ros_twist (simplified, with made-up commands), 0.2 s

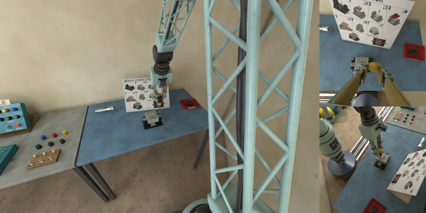R 734 -66 246, 25 -5 -97, -12 -99 2, 32. Base. Head -20 38. Camera 61 180 725, 74 -27 -61, -34 -94 0

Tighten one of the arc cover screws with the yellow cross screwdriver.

twist: {linear: {x: 0.002, y: -0.004, z: -0.001}, angular: {x: 0.02, y: -0.02, z: 0.89}}
gripper: {position: 0.000}
cmd_vel: {linear: {x: 0.000, y: 0.000}, angular: {z: 0.00}}
head: {pan: 0.00, tilt: 0.00}
